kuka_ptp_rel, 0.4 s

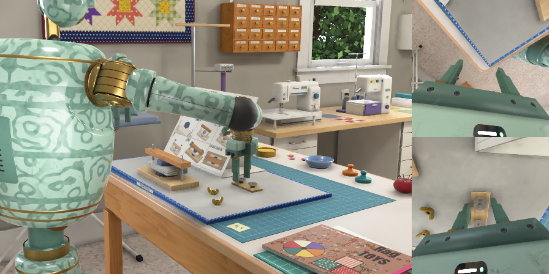R joints 71 56 -75 91 108 -101 -17, 495 -345 45, 0 0 -100, 99 -13 0, 46. L joints 89 36 -77 90 -138 121 117, 527 197 165, 1 0 -100, -96 -28 -1, 76. Torso joints 355. Base. Camera -866 -1137 484, 81 55 -20, 57 -82 1

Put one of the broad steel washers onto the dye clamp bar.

R: PTP_REL {A1 -0.23, A2 -0.07, A3 -0.05, A4 -0.05, A5 -0.27, A6 0.29, A7 -0.10}
